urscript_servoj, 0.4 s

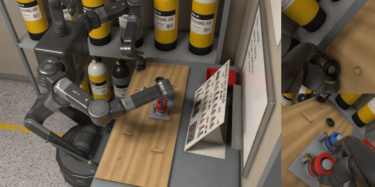R joints 83 28 -74 67 109 -79 -63, 544 -93 925, 0 0 -100, -16 99 0, 34, tips 15 12 124, 15 77 125, 6 44 64, -10 42 57, -22 41 52. L joints 105 42 -126 131 66 -99 163, 349 258 849, 0 0 -100, -31 -95 0, 46, tips 15 -5 124, 15 -88 125, 7 -44 74, -10 -40 66, -21 -39 60. Torso joints 267. Base. Camera 734 -1142 2049, -20 68 -70, 97 23 -5
servoj([1.4411, 0.4888, -1.2908, 1.1738, 1.9110, -1.3734, -1.1055]) # right
rq_move(166) # right
set_thumb([0.015, 0.012, 0.124]) # right
set_index([0.015, 0.077, 0.125]) # right
set_middle([0.006, 0.044, 0.064]) # right
set_ring([-0.010, 0.042, 0.057]) # right
set_little([-0.022, 0.041, 0.052]) # right
servoj([1.8323, 0.7379, -2.1957, 2.2931, 1.1504, -1.7250, 2.8533]) # left
rq_move(134) # left
set_thumb([0.015, -0.005, 0.124]) # left
set_index([0.015, -0.088, 0.125]) # left
set_middle([0.007, -0.044, 0.074]) # left
set_ring([-0.010, -0.040, 0.066]) # left
set_little([-0.021, -0.039, 0.060]) # left
set_torso([0.267])
set_base([0.000, 0.000, 0.0000])

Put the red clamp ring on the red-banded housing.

servoj([1.4284, 0.5610, -1.3017, 1.3107, 1.8270, -1.2261, -0.8332]) # right
rq_move(207) # right
set_thumb([0.015, 0.021, 0.123]) # right
set_index([0.016, 0.068, 0.124]) # right
set_middle([0.006, 0.044, 0.063]) # right
set_ring([-0.010, 0.043, 0.056]) # right
set_little([-0.022, 0.041, 0.051]) # right
rq_move(135) # left
set_thumb([0.015, -0.006, 0.124]) # left
set_ring([-0.010, -0.040, 0.065]) # left
set_base([0.000, 0.000, 0.0002])
